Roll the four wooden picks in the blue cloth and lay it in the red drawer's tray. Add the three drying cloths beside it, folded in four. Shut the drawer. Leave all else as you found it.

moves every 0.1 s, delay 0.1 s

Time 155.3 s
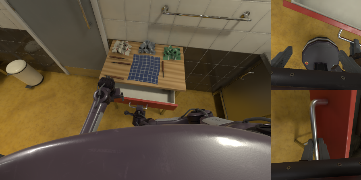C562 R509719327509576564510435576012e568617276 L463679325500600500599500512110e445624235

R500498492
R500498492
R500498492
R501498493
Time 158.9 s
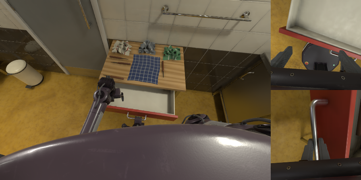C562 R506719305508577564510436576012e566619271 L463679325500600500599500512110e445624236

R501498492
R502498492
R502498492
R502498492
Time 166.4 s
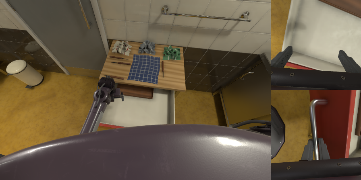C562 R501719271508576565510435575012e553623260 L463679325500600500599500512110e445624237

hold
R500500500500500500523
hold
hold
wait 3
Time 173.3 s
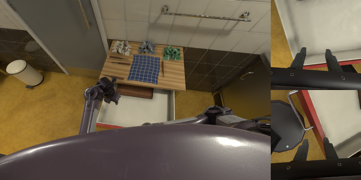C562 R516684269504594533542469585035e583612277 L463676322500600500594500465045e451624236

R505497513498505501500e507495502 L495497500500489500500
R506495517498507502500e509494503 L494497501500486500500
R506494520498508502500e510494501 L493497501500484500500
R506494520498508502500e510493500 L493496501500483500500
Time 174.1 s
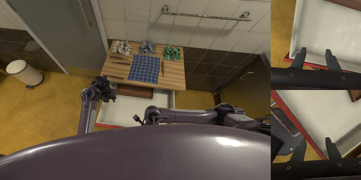C562 R520681285507597525561476575045e590607280 L457674323500600500600500509045e450624235

R506494522498509502500e503484522 L492497501500483500500
R506494522498508501500e505489510 L492496501500483501500
R506494520498508501500e506492505 L492496500500483501500
R506494520498508502500e506492505 L493496500501483500500
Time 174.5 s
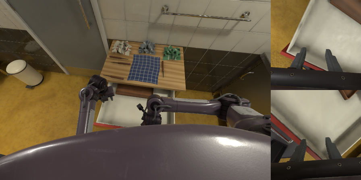C562 R523678295507597521571480567045e592601286 L453673323500600499593500536045e449624234

R506494520497509502500e506492506 L493497500501483500500
R506494521497509502500e504492506 L492496501500483500500
R505494522498508502500e504492506 L492496501500483500500
R506494521498508502500e503492506 L493497501500483500500
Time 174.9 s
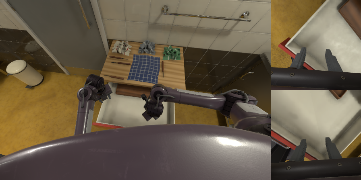C562 R526676305507598516580485558045e594598289 L450671324500600500581500559045e449624235

R506493520498508502500e503492506 L492497501500483500500
R506493520498508502500e502492506 L492496501500483500500
R506494521498509501500e501492507 L492496500500483500500
R506494521498509501500e500492507 L492496500501483500500
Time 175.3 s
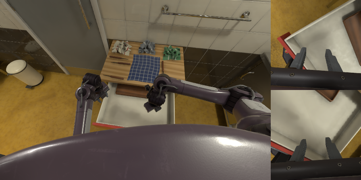C562 R528673314506599512587489547045e595594291 L447670325500600500562500578045e448624235

R505494520498508502500e500493507 L492497500501483500500
R505494520498508502500e501492508 L492497500500483500500
R506493521498508502500e500488510 L492496501500483500500
R506494521497508502500e500485512 L492496501500483500500
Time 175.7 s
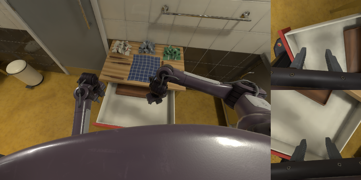C562 R531670324504600508593493536045e596590295 L443668325500600500539500592045e447624235

R505494521498509502500e499485512 L492497500500483500500
R505494520498509502500e498485512 L492497500500483500500
R506493520498508502500e497485512 L492496500500483500500
R505493520498508502500e496486511 L493496501500484500500
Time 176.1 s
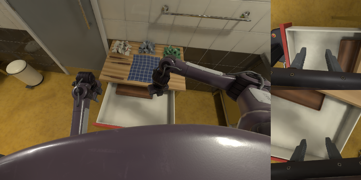C562 R533668334502600503597497523045e596583299 L440667326500600500513500599045e445624236

R505494518498507501500e495487511 L493497501500486500500
R504495515498506501500e496489509 L494498500500488500500
R502496511499505501500e497491507 L495498499500490500500
R501497506500503501500e497494505 L497498499500494500500
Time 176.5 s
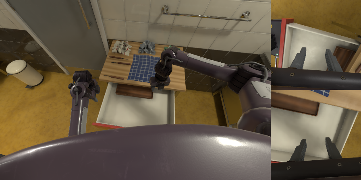C562 R535666342500600500599500513045e594578303 L437666326500600500492500600045e444624236

R501498502
L500499499
hold
hold
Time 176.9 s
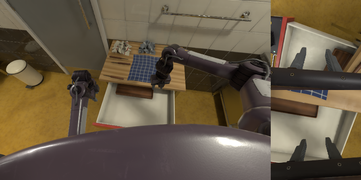C562 R536666343499600500599501511045e595577303 L437666326500600500489500599045e444624236

B501500499
B507500495
B516501490
B524502484
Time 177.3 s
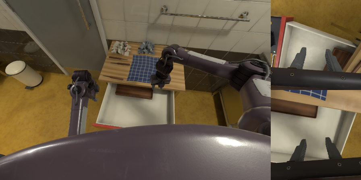C561 R536665344499600501599500511045e594577305 L437665327500600500489500599045e444625239

L499501503500499500500 B532502479
B538502475
L500500499 B542502473
B545502471
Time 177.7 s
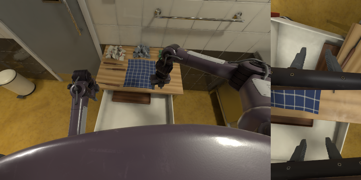C562 R536666343500600500599500511045e595577303 L437666327500600500488500599045e444624237

B547502470
B546502470
B544501471
B540501473
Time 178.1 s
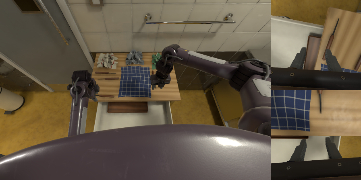C562 R536666343500600500599500511045e595577303 L437666326500600500488500599045e444624236

B535502477
B529502481
B521501486
B513501492
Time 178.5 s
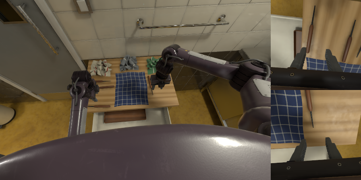C562 R536666342499600500599501511045e595577302 L437666325500600500488500599045e444624235

hold
hold
R499498498500500500489 L499499499500500500491 B500500500
R498498503501500500500 L497498506
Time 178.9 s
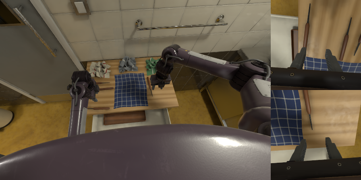C562 R536665343499600500599501511045e595577304 L437666326500600500488500599045e444624237

R497498510e495494506 L494498514501501500500
R496496515502499500500e493490509 L491497522
R495493517503499500500e493492508 L488494526502502500500
R493492518504499500500e491496507 L486492530
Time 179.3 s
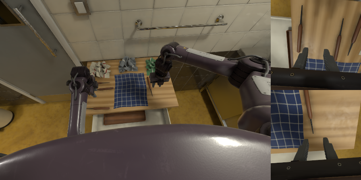C562 R534664349499600503599500512034e592574305 L433664335500600501490499599036e443623244

R493492519505498500500e490496507 L485492532502502501500
R493491521505498500500 L484491534503502501500
R493492522504499500500 L484492534503502500500
R493492522504499500500 L484492535503503500500
